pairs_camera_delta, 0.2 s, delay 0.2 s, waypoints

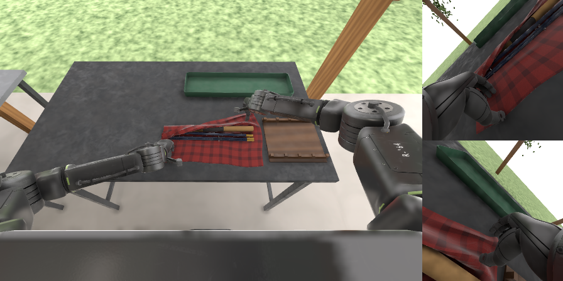R 156 -119 800, 0 51 86, 1 -86 51, 46, tips 12 10 105, 18 69 106, 3 69 105, -11 69 103, -23 70 92. L -164 59 724, 0 51 86, 0 86 -51, 38, tips 13 -14 104, 18 -64 105, 3 -65 105, -11 -64 103, -23 -67 92. Base. Head 0 59. Camera 664, 0 -51 -86

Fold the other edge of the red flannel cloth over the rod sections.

R: position x=+0 y=+13 z=+12 rotation rx=-0.1 ry=-3.0 rz=-5.0 grip=+1 thumb thumb_x=+0 thumb_y=-1 thumb_z=+0 index index_x=+0 index_y=+0 index_z=+0 middle middle_x=+0 middle_y=+0 middle_z=+0 ring ring_x=+0 ring_y=+0 ring_z=+0 little little_x=+0 little_y=-1 little_z=+0 | L: position x=+0 y=+1 z=+1 rotation rx=-0.5 ry=-0.1 rz=+0.0 grip=+1 thumb thumb_x=+0 thumb_y=+0 thumb_z=+1 index index_x=+0 index_y=+0 index_z=+1 middle middle_x=+0 middle_y=+0 middle_z=+0 ring ring_x=+0 ring_y=+0 ring_z=+0 little little_x=+0 little_y=+0 little_z=+0 | base forward=+0 left=+0 turn_left=+0.0 | head pan=+0.3 tilt=-0.1
